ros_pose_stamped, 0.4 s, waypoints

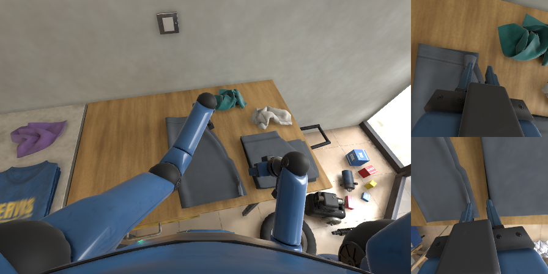R 386 -205 896, 27 26 -93, 18 -96 -22, 32. L 703 19 897, 53 10 -84, 18 -98 -1, 32. Base. Head 0 57. Camera 100 0 1599, 54 0 -84, 0 -100 0
right_pose: {position: {x: 0.3857, y: -0.2046, z: 0.8955}, orientation: {x: -0.979, y: -0.073, z: -0.147, w: 0.124}}
right_gripper: {position: 0.0319}
left_pose: {position: {x: 0.7030, y: 0.0185, z: 0.8973}, orientation: {x: -0.956, y: -0.084, z: -0.278, w: 0.029}}
left_gripper: {position: 0.0318}
base: {forward: 0.0000, left: 0.0000, turn_left: 0.000}
head: {pan: 0.000, tilt: 0.999}

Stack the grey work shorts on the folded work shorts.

right_pose: {position: {x: 0.4146, y: -0.2073, z: 0.9214}, orientation: {x: -0.980, y: -0.077, z: -0.164, w: 0.086}}
left_pose: {position: {x: 0.6846, y: 0.0262, z: 0.9305}, orientation: {x: -0.962, y: -0.087, z: -0.258, w: 0.022}}
head: {pan: -0.002, tilt: 0.998}
